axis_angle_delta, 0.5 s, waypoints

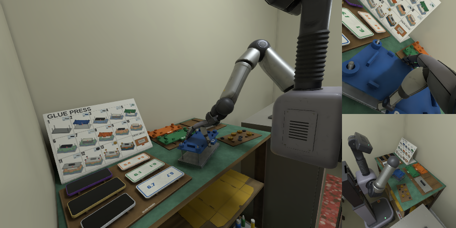R 387 121 68, 4 22 -97, 99 15 7, 81, tips 13 -20 98, 18 95 101, 3 96 101, -10 99 97. Base. Camera -47 599 366, 76 -61 -24, -64 -76 -10

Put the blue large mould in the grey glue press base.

position: 0.0 0.0 0.3; rotation: -0.21 0.17 -0.96 0.8; thumb: -0.2 2.7 0.7; index: -0.1 -1.9 0.5; middle: 0.1 -1.0 0.1; ring: 0.1 -0.7 0.3
base: 0.0 0.0 0.0
